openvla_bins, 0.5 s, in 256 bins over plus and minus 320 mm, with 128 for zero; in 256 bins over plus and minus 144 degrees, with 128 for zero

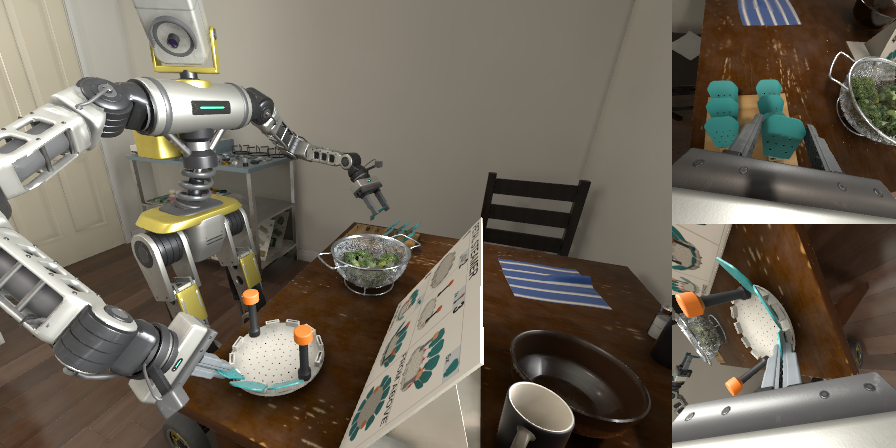R -191 241 517, 40 52 75, -50 82 -30, 1. L 156 -51 1090, 50 85 -18, -68 25 -69, 57. Base. Camera 484, 1 -93 -37

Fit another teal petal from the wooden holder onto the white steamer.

132 129 125 128 123 126 1 123 128 118 128 133 129 120 128 128 128
